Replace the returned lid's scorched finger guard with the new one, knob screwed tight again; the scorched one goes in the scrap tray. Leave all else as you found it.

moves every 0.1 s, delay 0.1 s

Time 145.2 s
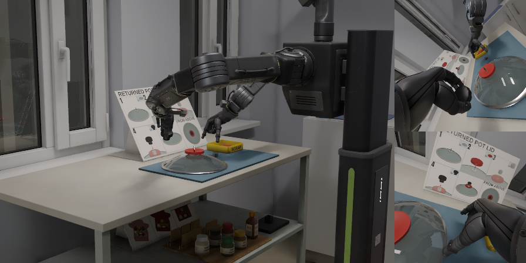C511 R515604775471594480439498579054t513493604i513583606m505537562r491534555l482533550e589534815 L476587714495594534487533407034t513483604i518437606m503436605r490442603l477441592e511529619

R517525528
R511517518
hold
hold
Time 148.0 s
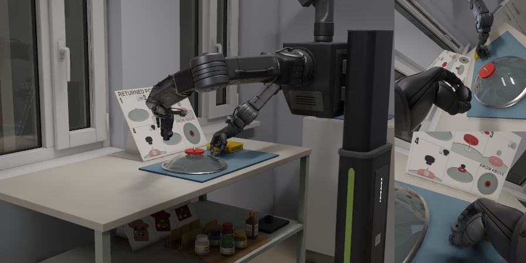C511 R520620784471594481441499581022t513515604i513563605m505537563r491534556l482533550e596543818 L476587714495594534487533407034t513483604i518437606m503436605r490442603l477441592e511529619

R501502500
hold
hold
hold
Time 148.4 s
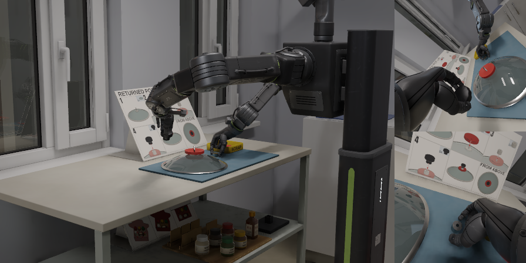C511 R520621784471594481441499581022t513515604i513563605m505537563r491534556l482533550e596543818 L476587714495594534487533407034t513483604i518437606m503436605r490442603l477441592e511529619

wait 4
Rt500505500i500496500
hold
R501499500500501500500i500496500
Rt500504500i500496500
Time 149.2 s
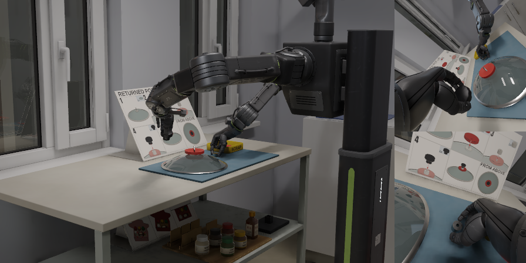C511 R520621784471594481441499581017t513519604i513560605m505537563r491534556l482533550e596543818 L476587714495594534487533407034t513483604i518437606m503436605r490442603l477441592e511529619

Ri500496500
Rt500503500i500496500
Rt500503500i500496500
Rt500504500i500496500
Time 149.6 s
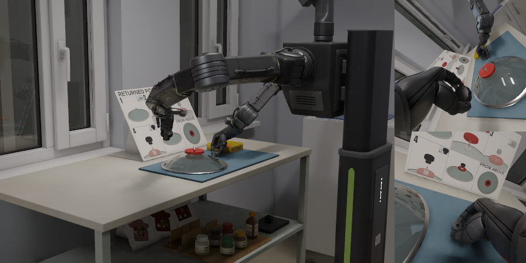C511 R520621784471594481442499581012t513522604i513556605m505537563r491534556l482533550e595543818 L476587714495594534487533407034t513483604i518437606m503436605r490442603l477441592e511529619

Ri500496500
Rt499500500i500499500
Rt500505498i501494498m500500499r500500499l500500499
Rt501512497i502488496m500500497r500500497l500500498
Rt501516495i502484494l501500498
